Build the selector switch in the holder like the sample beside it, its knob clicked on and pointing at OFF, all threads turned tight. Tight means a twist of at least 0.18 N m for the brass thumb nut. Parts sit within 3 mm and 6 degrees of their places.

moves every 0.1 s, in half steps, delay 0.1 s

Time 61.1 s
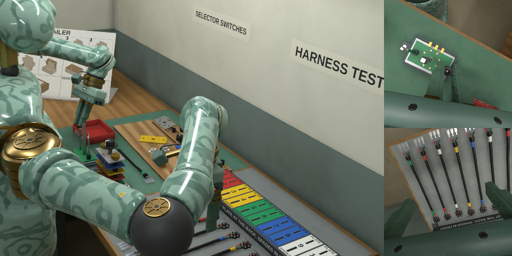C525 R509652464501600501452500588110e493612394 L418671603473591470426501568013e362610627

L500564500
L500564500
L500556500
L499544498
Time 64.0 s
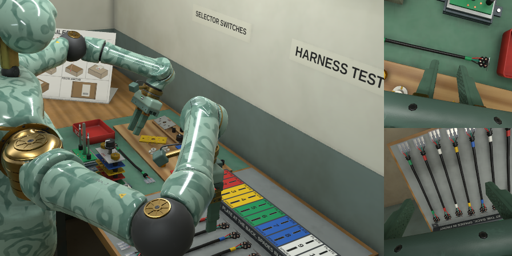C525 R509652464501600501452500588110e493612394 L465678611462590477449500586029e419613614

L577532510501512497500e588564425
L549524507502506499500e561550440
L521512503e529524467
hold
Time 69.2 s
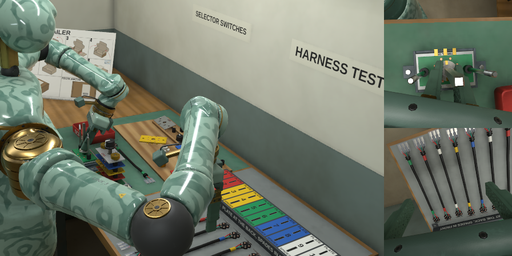C525 R509652464501600501452500588110e493612394 L422686595458590486470501596017e381613628

hold
hold
hold
L499500498500500500510
L499500498500500500508
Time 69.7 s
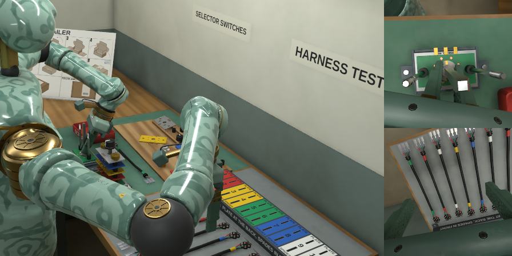C525 R509652464501600501452500588110e493612394 L423688595458590486470501595017e382615628

hold
hold
L498484501
L498458501
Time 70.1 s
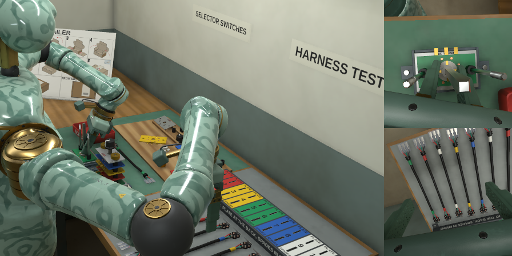C525 R509652464501600501452500588110e493612394 L422688595458590486470501596025e382614628

L500430500
L500408500
L504398500500504500500
L513400499502514499500
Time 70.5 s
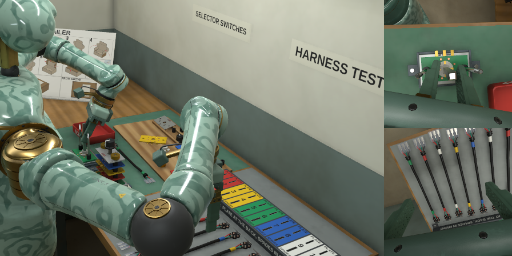C525 R509652464501600501452500588110e493612394 L423672595459590486470502596025e379606627

L528428496502534499500
L545472493502554496500
L557504490500568493500
L558516491500572493500
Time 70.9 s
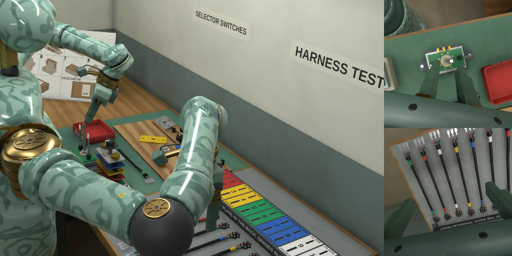C525 R509652463501600501452500588110e493612394 L430661594459591499499501600025e389600625

L557518492497572492500
L556520491497572492500
L557520490495572492500
L559518489495572492500
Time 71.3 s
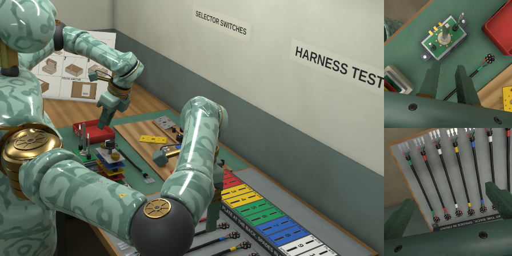C525 R509652464501600501452500588110e493612394 L442665592468593517549501587025e401605622

L559518489495572492500e533548493
L558518487494572494500e531554492
L558520487494570494500
L560518486492570495500
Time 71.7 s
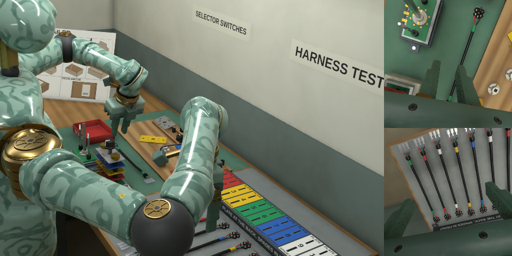C525 R509652464501600501452500588110e493612394 L454669590483595525586502551025e408615621

L559518484492572495500
L559518484491572496500
L558518482492572498500
L556518483492572498500
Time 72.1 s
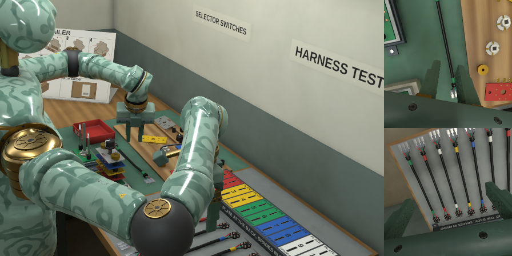C525 R509652464501600501452500588110e493612394 L467673587498597524600501502025e412627618

L555518482491572501500e517570478
L555518482491572501500
L558518482492572503500
L556518483494572502500
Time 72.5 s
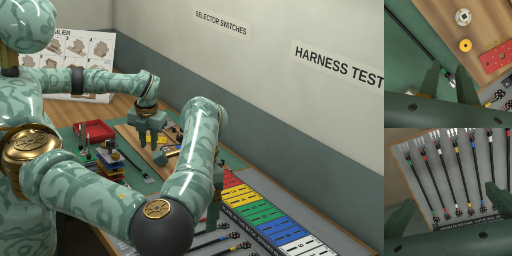C525 R509652464501600501452500588110e493613394 L478677583508598516587501451025e416640612

L554518480495570503500
L554518480494570506500
L556518481496564505500e536536449
L556518483497548502500
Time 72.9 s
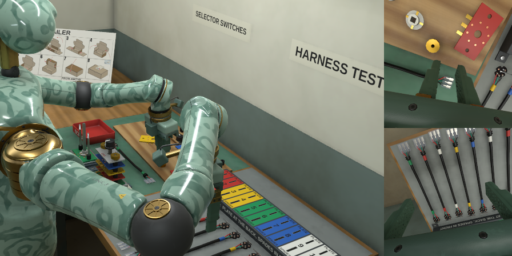C525 R509652464501600501452500588110e493612394 L490681579509599507552501415025e423648603

L542514488498530501500
L520506494
hold
hold
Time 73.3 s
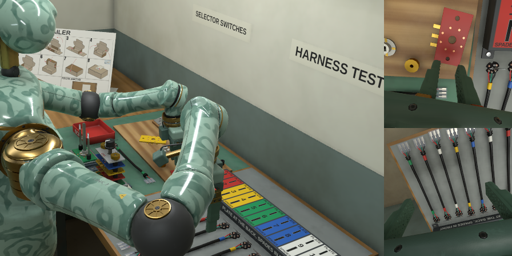C525 R509652463501600501452500588110e493612394 L497683577509600504535500407025e427650598

L500514500500500500539
L503530501
L504536500
L500500500500500500500
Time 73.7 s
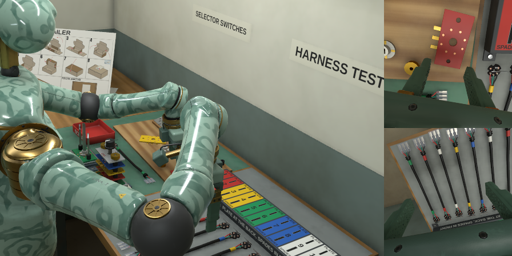C525 R509652464501600501452500588110e493612394 L497685578510599504536500407064e426651597

hold
R500498500
hold
L498500497
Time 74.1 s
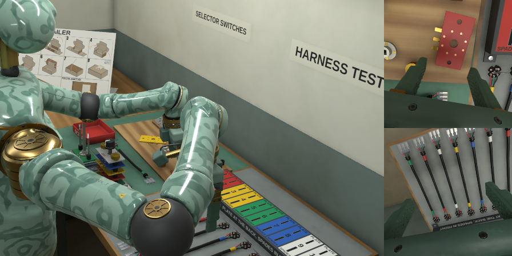C525 R509652464501600501452500588110e493612394 L497685578510599504536501407064e427651597

L500500500
L500500500e500492504
Le499488510
hold
hold
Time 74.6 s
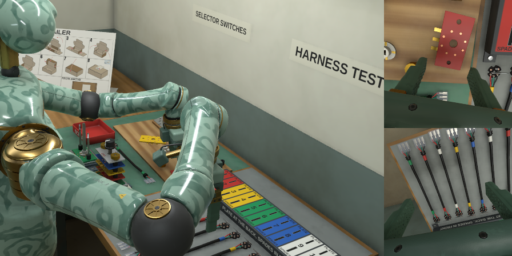C525 R509652463501600501452500588110e493613394 L498685578509599504536501407064e427649599

hold
hold
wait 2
R497494499
R497484499e497488499 L500502500e496496493
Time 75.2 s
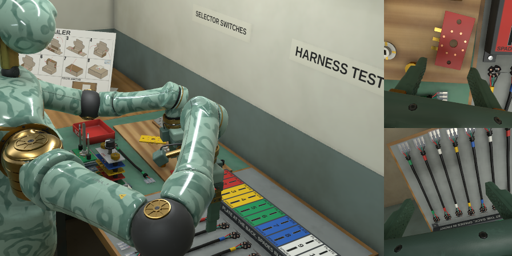C525 R509652463501600501452500588110e493612394 L498685578510599504536500407064e427649599

R497474499e496476500 Le491490486
R497468499e496468500 Le488484481
R497466499e496466500 L496500498e488482481
R500466500e496466500 L499500498e489482483
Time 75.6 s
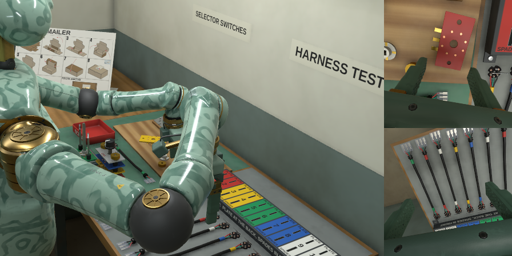C525 R508645463501600501452500588110e492606394 L498685578509599504536501407064e425646596

R502472499e496468500 L499500498e491484486
R500480500e497476499 L500498500e494486490
R500488500e498486501 Le497490495
hold
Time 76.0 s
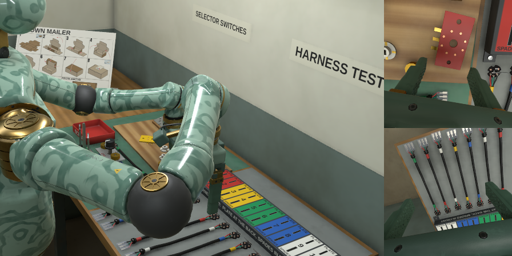C525 R508641463500600501452500588110e491601394 L498684578509599504536500407064e424643593

hold
hold
hold
hold
Le500482514
